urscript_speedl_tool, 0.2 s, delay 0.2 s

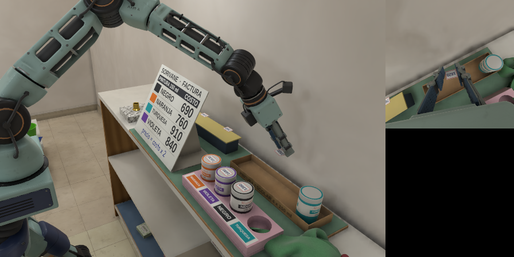R 260 446 765, 54 83 14, 27 -2 -96, 33. Base. Camera 597, 1 46 89, 100 -1 0

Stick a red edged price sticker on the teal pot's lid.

speedl(in_tool([0.011, 0.228, 0.029, -0.18, 0.14, 0.30]), a=5)
rq_move(199)
set_base([0.000, 0.000, 0.00])
